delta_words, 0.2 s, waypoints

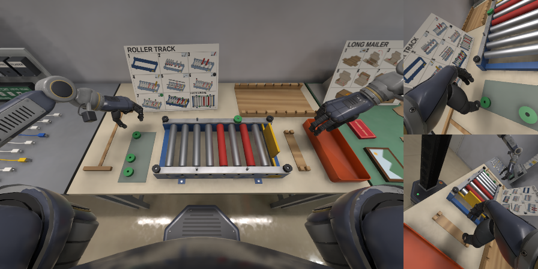R 431 407 292, 0 100 0, -98 0 -18, 40, tips 14 19 124, 23 74 125, 6 74 126, -10 40 66, -21 39 60. L -285 450 366, 0 100 0, -76 0 -64, 51, tips 15 -14 124, 24 -80 125, 7 -80 125, -10 -40 66, -21 -39 60. Base. Head 0 56. Camera 561, 0 83 56, 100 0 0

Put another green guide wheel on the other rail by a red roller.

R down 1 open 1t500500500i500500500m500500500r500501499l500500500 L left 21 down 40 near 2 tipaway 0 close 1t500500500i500500500m500500500r500500500l500500500 B500500500 E500500
